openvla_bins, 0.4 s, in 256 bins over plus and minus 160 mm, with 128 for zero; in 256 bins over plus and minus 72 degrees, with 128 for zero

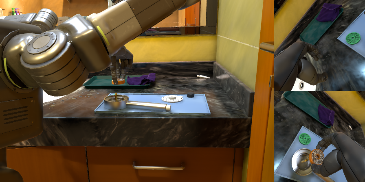R -69 -43 940, 4 96 27, 24 -27 93, 41, tips 15 18 124, 24 74 125, 6 74 125, -10 42 57, -22 41 51. L -248 -71 1010, 3 96 27, -40 26 -88, 44, tips 15 -18 125, 23 -76 126, 6 -76 125, -10 -40 66, -22 -39 60. Base. Camera 322, -4 -96 -27

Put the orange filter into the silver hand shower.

121 130 123 128 128 128 70 127 129 129 128 128 128 128 128 128 128 128 128 127 129 127 128 128 128 128 128 128 116 128 128 128 128 128 128 128 128 128 128 128 128 128 128 128 128 128 128
